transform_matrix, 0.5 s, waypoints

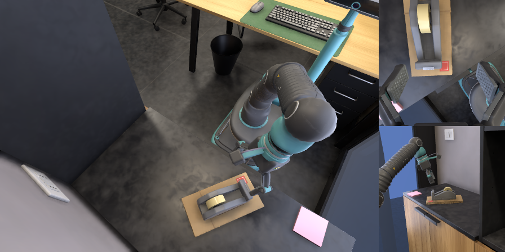R 622 135 135, 30 -21 -93, -53 -85 1, 96. Camera 825 141 669, -38 -33 -86, -60 80 -4
matrix: 0.790 -0.533 0.303 0.622 -0.492 -0.846 -0.205 0.135 0.366 0.013 -0.931 0.135; gripper: 0.096

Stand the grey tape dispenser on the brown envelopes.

done
